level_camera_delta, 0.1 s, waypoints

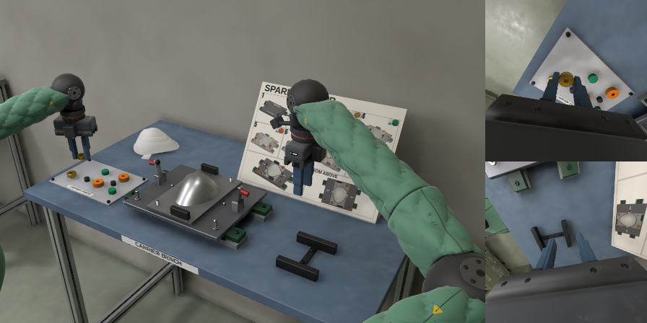R 134 573 936, 0 100 -1, 53 0 85, 39. L -492 662 1267, 0 100 0, 99 0 -11, 27. Base. Camera 726, 0 48 88, 100 1 0

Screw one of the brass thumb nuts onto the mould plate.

R500500500500485500500 L544478486500495500491 B500500500
